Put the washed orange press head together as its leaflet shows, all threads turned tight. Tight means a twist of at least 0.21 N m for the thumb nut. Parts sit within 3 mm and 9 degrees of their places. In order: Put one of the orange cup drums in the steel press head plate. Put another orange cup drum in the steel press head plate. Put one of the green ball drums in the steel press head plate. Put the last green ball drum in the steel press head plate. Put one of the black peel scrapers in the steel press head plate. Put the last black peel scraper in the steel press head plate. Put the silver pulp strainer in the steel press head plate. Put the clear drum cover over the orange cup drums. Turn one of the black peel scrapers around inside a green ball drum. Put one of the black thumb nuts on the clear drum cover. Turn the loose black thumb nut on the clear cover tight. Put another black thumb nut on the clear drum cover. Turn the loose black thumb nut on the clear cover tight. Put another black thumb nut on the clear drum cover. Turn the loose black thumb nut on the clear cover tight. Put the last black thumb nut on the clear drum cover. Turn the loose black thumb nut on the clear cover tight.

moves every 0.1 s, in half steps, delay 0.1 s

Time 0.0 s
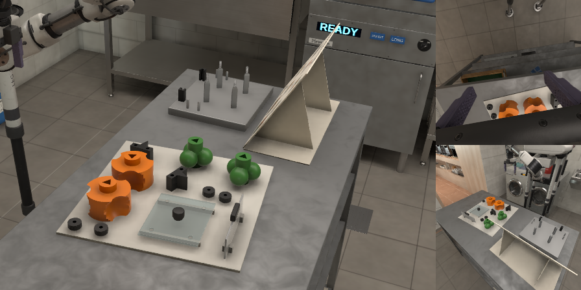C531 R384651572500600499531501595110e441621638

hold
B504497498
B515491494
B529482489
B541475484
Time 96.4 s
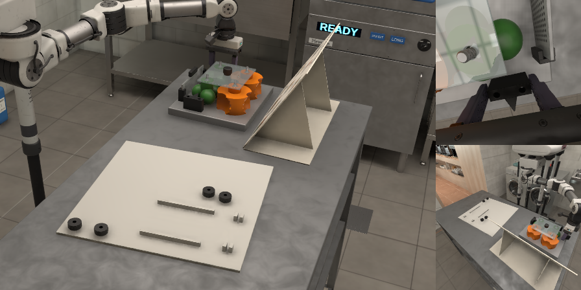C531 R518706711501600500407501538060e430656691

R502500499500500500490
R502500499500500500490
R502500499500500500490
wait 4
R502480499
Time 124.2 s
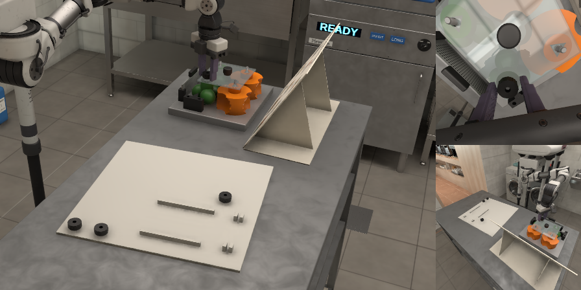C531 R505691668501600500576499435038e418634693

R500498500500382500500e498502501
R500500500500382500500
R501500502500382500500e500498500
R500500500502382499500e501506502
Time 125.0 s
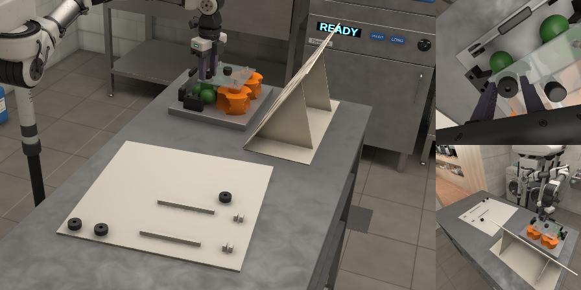C531 R505690668501600500561499580038e417632692

R500500500500496500500
R500500500500500500486
hold
hold
hold
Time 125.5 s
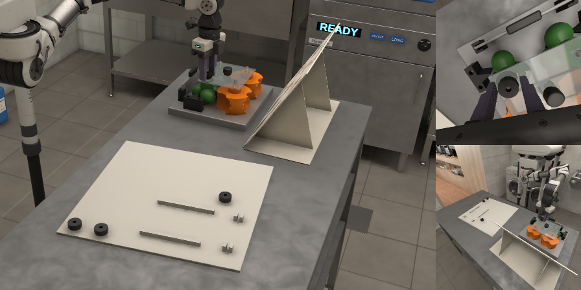C531 R505690668501600500556499583038e417631692

hold
hold
R500500500500500500492
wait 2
R500500500500546500500
R500500500500594500500
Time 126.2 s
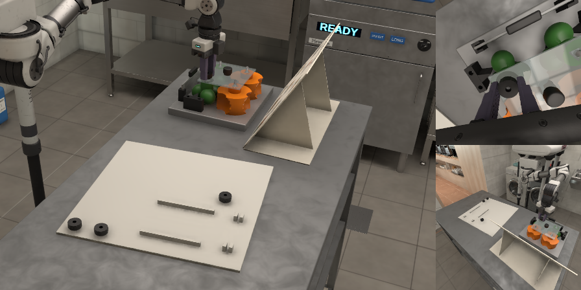C531 R505690668501600500558499582028e417631692

R500500500500616500500
R500500500500618500500
R502500499500618500500
R502500499500618500500e505532509
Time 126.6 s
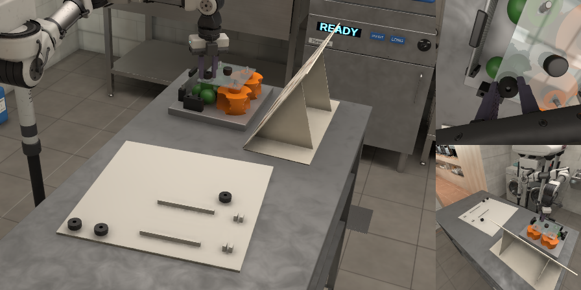C531 R505691668501600500599499514028e417636694

R502500499500618500500
R502500499500618500500
R502498499500618500500
R502498499500618500500
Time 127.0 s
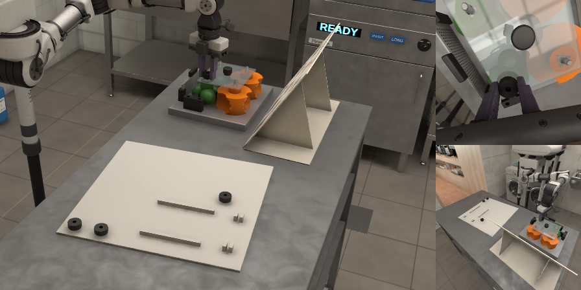C531 R505691668501600500577499436028e418641695

R502498499500618500500
R502498499500618500500
R502498499500618500500
R502498499500618500500
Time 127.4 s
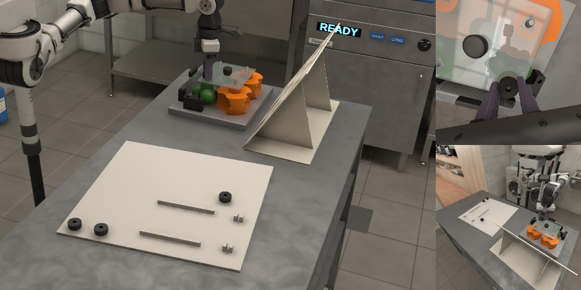C531 R505691668501600500504500400028e419645696

R502498499502618499500
R502498499502618499500
R502498499500618500500
R502498499500618500500
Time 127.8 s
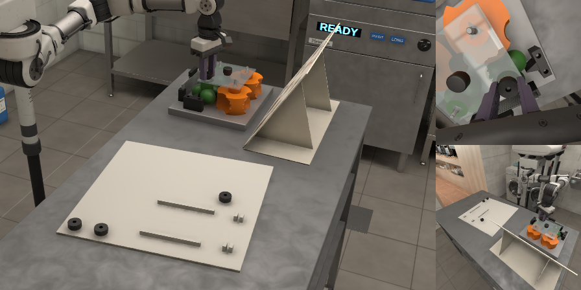C531 R505691668501600500429500430028e419648696

R502498499500618500500
R502498499500618500500e501490497
R502498499500618500500
R502498499500618500500
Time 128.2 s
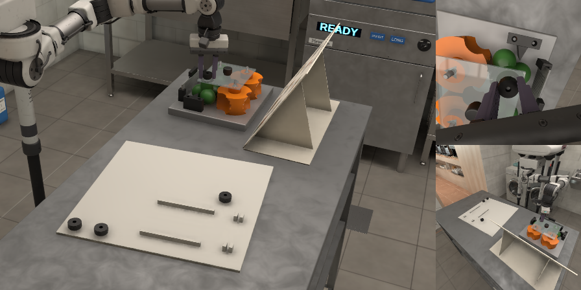C531 R505691668501600500400501506028e420649696

R502498499500620500500
R502498499500620500500
R502498499500618500500
R502498499500618500500
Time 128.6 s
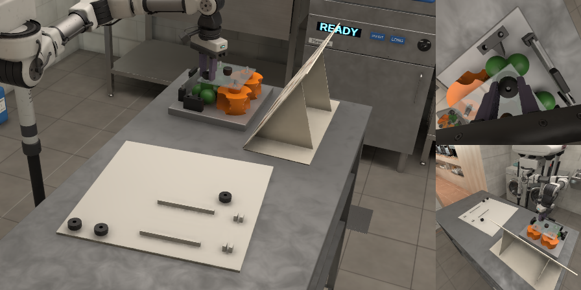C531 R505691668501600500438501578028e420650696

R502496499500618500500
R502496499500610500510
R502496499500572500509
hold
